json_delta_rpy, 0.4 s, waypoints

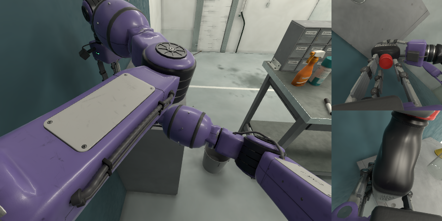R 622 238 976, 57 62 -54, 73 -68 0, 56. L 618 249 1130, 0 0 -100, -55 -84 0, 37. Camera 105 7 1484, 72 6 -69, 8 -100 0

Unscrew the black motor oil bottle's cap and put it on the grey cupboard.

{"right": {"position": {"x": 0.7, "y": -0.5, "z": -0.2}, "rotation": {"roll": -0.4, "pitch": 0.0, "yaw": -1.7}, "grip": 0.36}, "left": {"position": {"x": -0.8, "y": -8.6, "z": 1.1}, "rotation": {"roll": 0.1, "pitch": -0.4, "yaw": 40.7}, "grip": 0.00}}
